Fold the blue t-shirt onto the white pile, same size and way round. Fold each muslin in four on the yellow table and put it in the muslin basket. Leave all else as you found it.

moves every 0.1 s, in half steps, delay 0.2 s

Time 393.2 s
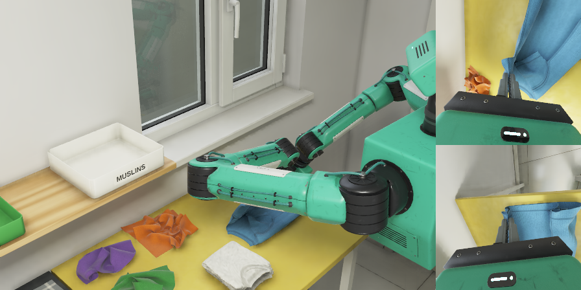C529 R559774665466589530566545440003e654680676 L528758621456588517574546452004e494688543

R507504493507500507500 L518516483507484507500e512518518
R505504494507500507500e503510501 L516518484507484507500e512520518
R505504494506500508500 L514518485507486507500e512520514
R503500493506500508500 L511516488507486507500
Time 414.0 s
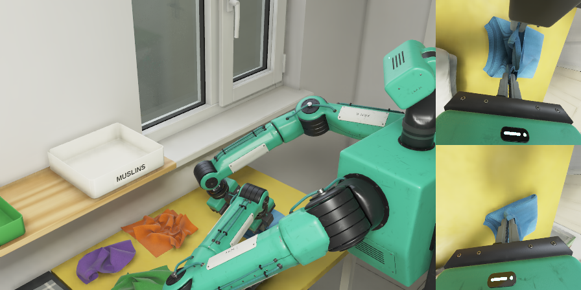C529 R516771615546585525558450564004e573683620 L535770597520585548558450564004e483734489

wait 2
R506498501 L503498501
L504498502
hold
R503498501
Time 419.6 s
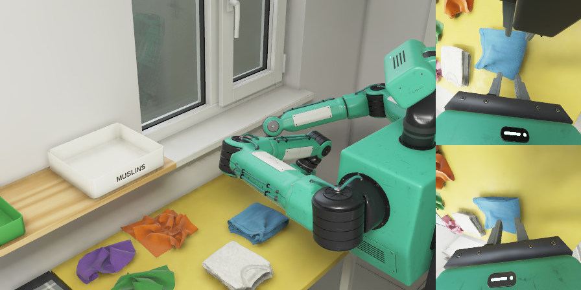C529 R539762637486588455560544567028e636689663 L556761621456588481560544567028e514688568

R510508508496500505500 L510508508496500505500
R508506504497500502500 L506506505496500505500
R504502502497498502500 L504504502
hold
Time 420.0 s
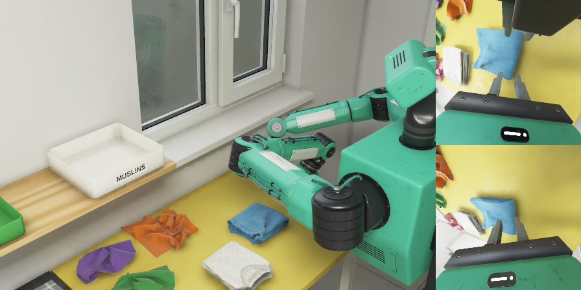C529 R541765640483585451558549565028e640693663 L558764624452585478558549565028e521690572

R502500499500500500500
hold
R501498497
hold
hold
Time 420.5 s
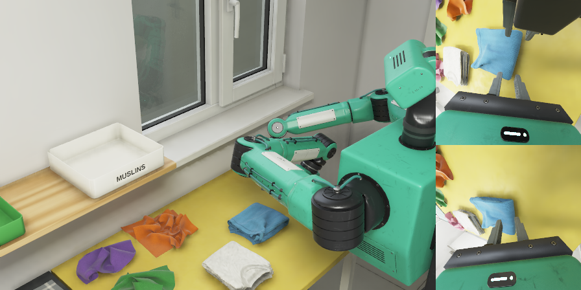C529 R542765640483585450558550564028e641694663 L558764624452585478558550565028e523691572

R497498495 L498498497
hold
hold
hold
R499502496502500499518 L500502493500500500518
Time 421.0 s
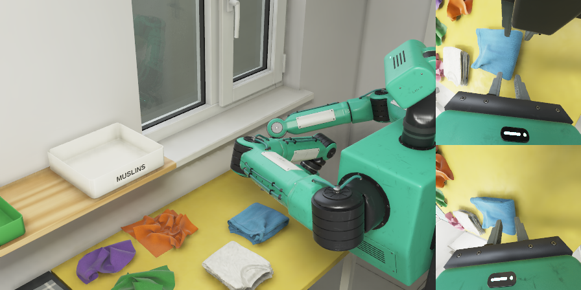C529 R541765640483585450558550564028e640694663 L558764624452585478558550565028e522690572

R497506495 L500506490502500499500
R495508493503500498500 L499508488503500498500
R495512493505500497500 L498510487505500497500
R494514492505500497500 L495514486504500495500
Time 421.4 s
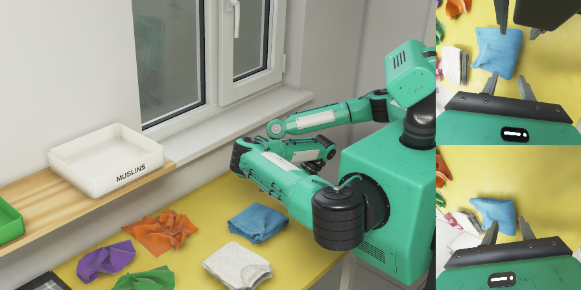C529 R541766640484585450558549565046e640694663 L558765623452585478558549565046e522691572

R493516493505500497500 L495516486504500495500
R493518493504500495500e477500494 L495518486505500497500
R493518490505500494500 L493518486505500497500
R493518490 L491518487
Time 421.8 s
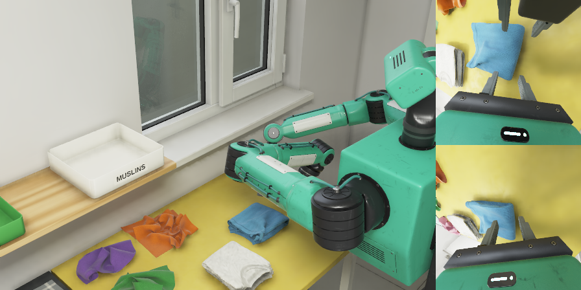C529 R539770639486587453560545567046e637695662 L557769621455587481560545566046e518693570

R495518489 L492518488503500498500
R497518488 L492518491
R497516488 L490518492
R497514488 L490516492
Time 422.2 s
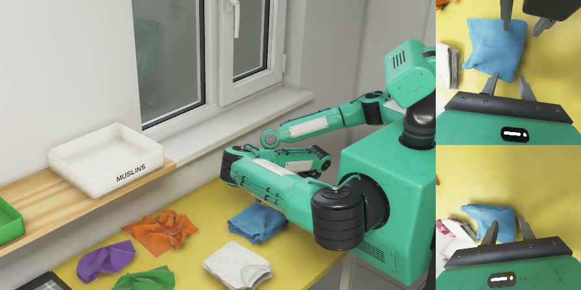C529 R538774637488589455561542567046e633695661 L555773618457589483560542568046e515695567

R498510489 L491512494
R498508489 L492508496
R499506491 L494506495
L495504496
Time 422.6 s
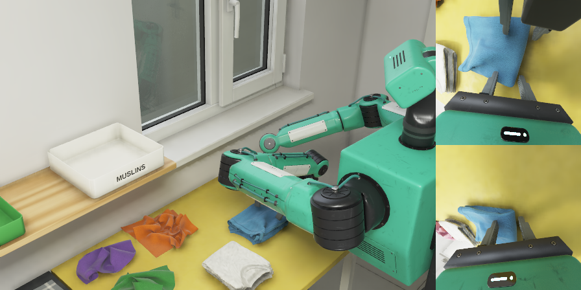C529 R537778635488589455561542567046e632698660 L553777618457589483560542568046e514697566

Le502496503
R501498497
hold
R501498497 L501498497
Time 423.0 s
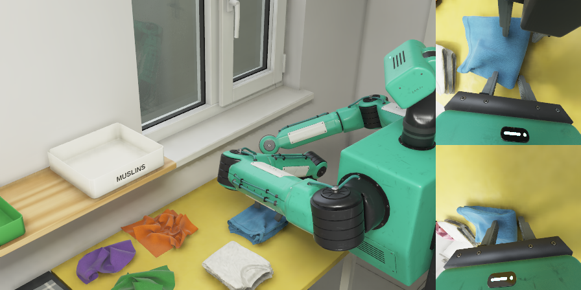C529 R537779634488589455561542567046e632698660 L553778617457589483560542568046e513697566

R499498496
R497500492 L498500494
R493502490 L494504492
R494500492 L494502492
hold
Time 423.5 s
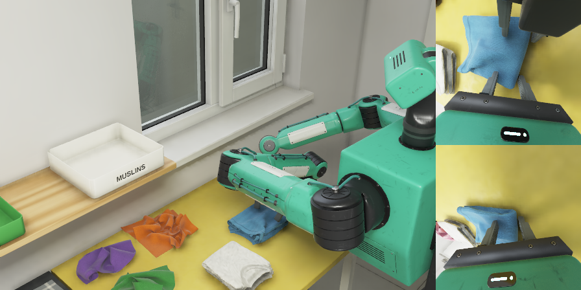C529 R537779634488589455561542567046e631698660 L552778617457589483560542568046e513697566

hold
hold
hold
R501498497500500500493 L498502497498500501493
hold
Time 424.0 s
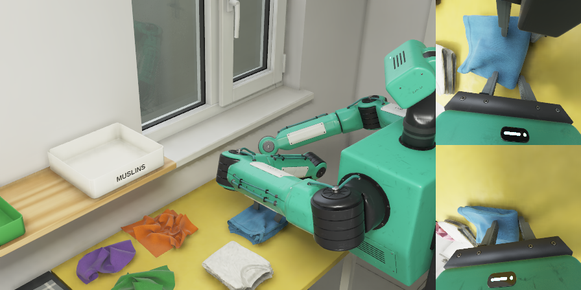C529 R536779633488589455560542567046e631699659 L552778617457589484561542568046e512697565

R501500497502500499493 L498502497500500500493
L501498497500500500493
R499498498500500500493 L501498497500500500493
L501498497500500500493
